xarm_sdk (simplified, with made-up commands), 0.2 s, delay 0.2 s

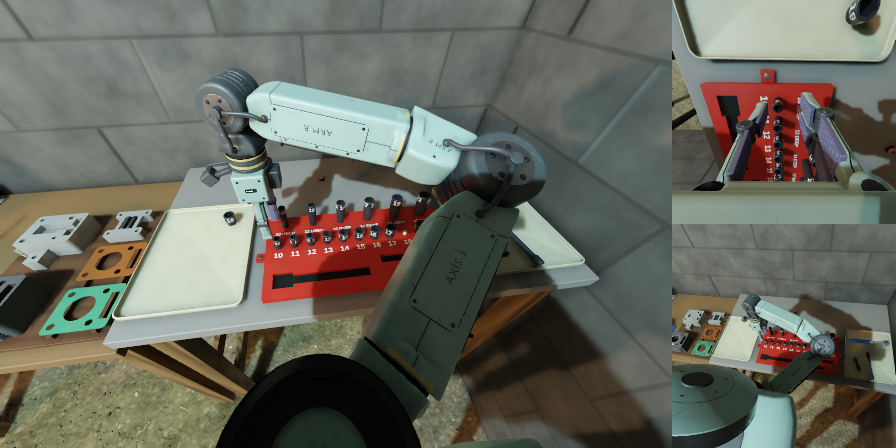R 607 77 88, 0 0 -100, 100 -2 0, 41. Base. Camera 235 -13 459, 68 -11 -73, -16 -99 0
arm.set_servo_cartesian([607.4, 76.5, 87.6, 179.8, -0.1, 88.9])
arm.set_gripper_position(288)
base.move(0.0, 0.0, 0.0)

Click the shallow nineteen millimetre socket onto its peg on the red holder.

arm.set_servo_cartesian([675.4, 152.8, 85.5, 179.8, -0.1, 88.9])
base.move(0.1, 0.0, 0.0)
